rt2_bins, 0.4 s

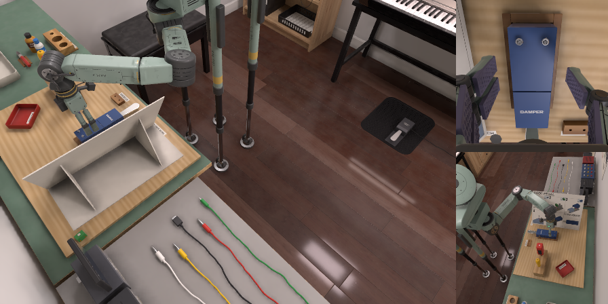R 696 99 98, 0 0 -100, -1 -100 0, 78. Base. Camera 833 966 941, -40 -41 -82, -72 70 -1

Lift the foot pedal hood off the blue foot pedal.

0 128 128 124 128 128 128 90 128 128 128
